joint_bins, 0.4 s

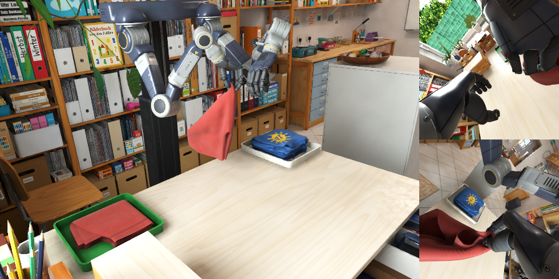R joints -4 39 -20 109 43 -110 -40, 435 11 409, 18 -1 -98, 5 100 0, 0, tips 15 39 125, 20 53 126, 6 52 128, -13 48 122, -28 49 110. L joints 5 61 -26 70 59 -100 -56, 573 16 421, 11 0 -99, 4 100 0, 55, tips 15 -12 124, 21 -82 126, 4 -81 125, -12 -82 122, -27 -84 110. Torso joints 731. Base. Camera 1309 -902 717, -69 62 -38, 68 73 -5

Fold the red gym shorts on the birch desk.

127 130 131 127 128 124 138 0 128 128 128 128 128 128 128 128 128 128 128 128 128 128 128 129 132 131 124 130 123 132 148 128 128 128 128 128 128 128 128 128 128 128 128 128 128 128 128 128 128 128
